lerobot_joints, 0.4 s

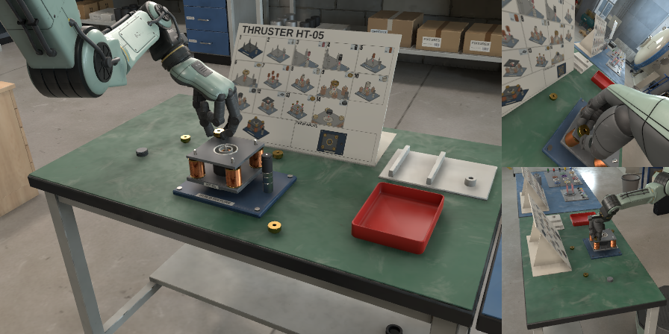R joints -36 23 70 -37 -100 100, 580 209 108, 1 0 -100, 37 -93 1, 12, tips 11 42 147, 32 71 149, 9 75 150, -13 49 72. Torso joints 824. Base. Camera -84 -589 565, 61 64 -47, 71 -71 -5
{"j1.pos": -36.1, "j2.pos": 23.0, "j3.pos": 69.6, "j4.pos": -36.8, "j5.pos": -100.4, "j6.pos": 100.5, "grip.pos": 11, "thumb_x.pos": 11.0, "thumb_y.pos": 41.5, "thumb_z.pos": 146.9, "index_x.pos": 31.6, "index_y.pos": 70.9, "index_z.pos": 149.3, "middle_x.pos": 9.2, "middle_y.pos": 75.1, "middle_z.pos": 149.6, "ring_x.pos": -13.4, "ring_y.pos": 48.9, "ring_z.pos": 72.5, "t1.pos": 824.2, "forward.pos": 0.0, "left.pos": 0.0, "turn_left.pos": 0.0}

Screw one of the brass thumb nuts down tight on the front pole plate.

{"j1.pos": -34.3, "j2.pos": 32.7, "j3.pos": 53.7, "j4.pos": -30.0, "j5.pos": -108.7, "j6.pos": 124.3, "grip.pos": 0, "thumb_x.pos": 28.2, "thumb_y.pos": 65.9, "thumb_z.pos": 138.6, "index_x.pos": 28.9, "index_y.pos": 60.2, "index_z.pos": 145.4, "middle_x.pos": 7.5, "middle_y.pos": 60.3, "middle_z.pos": 143.4, "ring_x.pos": -13.4, "ring_y.pos": 50.7, "ring_z.pos": 67.6, "t1.pos": 824.3, "forward.pos": -0.3, "left.pos": 0.0, "turn_left.pos": 0.0}
